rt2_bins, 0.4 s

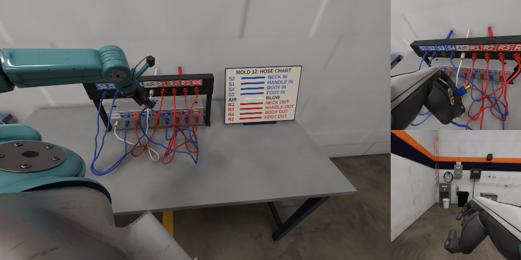R 395 -476 1065, 68 21 -71, 52 -81 26, 16, tips 17 25 106, 17 69 108, 6 43 74. L 372 521 1102, 37 -29 -88, -10 -96 27, 4, tips 18 -34 106, 19 -60 108, 6 -45 62. Base. Head 42 42. Camera 106 56 1449, 55 50 -67, 67 -74 0

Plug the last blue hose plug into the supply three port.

0 128 128 128 128 128 128 212 128 128 128 128 128 128 128 128 128 116 164 126 128 139 185 255 128 128 128 128 128 128 128 128 128 128 128 128 128 128
